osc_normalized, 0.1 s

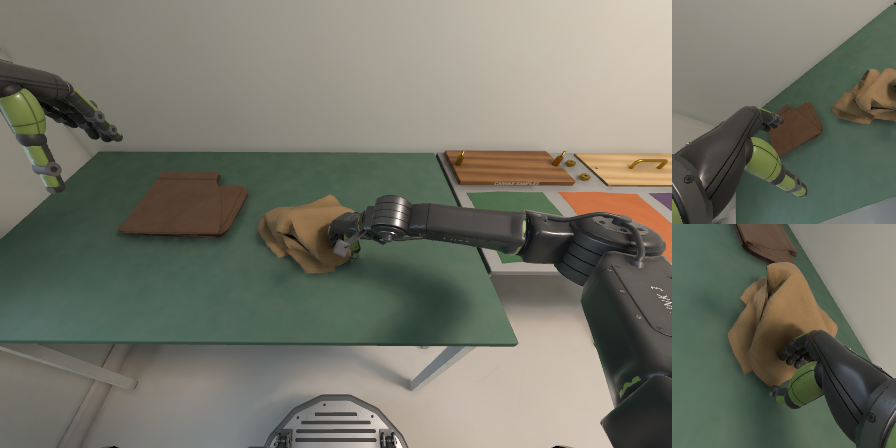R 484 -20 787, 0 0 -100, 77 64 0, 43, tips 15 18 124, 21 76 126, 4 76 125, -12 77 122, -27 79 109. L 402 341 1115, 0 0 -100, -100 0 0, 96, tips 15 12 123, 21 -106 124, 4 -106 125, -13 -107 122, -28 -104 102. Base. Head 0 48. Camera 100 1 1312, 67 0 -74, 0 -100 0

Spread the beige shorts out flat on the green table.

[0.002, 0.000, -0.004, 0.000, 0.000, 0.000, 0.09, 0.000, 0.000, 0.000, 0.000, 0.000, 0.000, -0.007, -0.003, 0.002, 0.000, 0.000, 0.000, 0.000, 0.000, 0.000, 0.000, 0.000, 0.000, 0.000, 0.000, 0.000, -1.00, 0.000, 0.000, 0.000, 0.000, 0.000, 0.000, 0.000, 0.000, 0.000, 0.000, 0.000, 0.000, 0.000, 0.000, 0.000, 0.000, 0.000, 0.000, 0.000, 0.000]
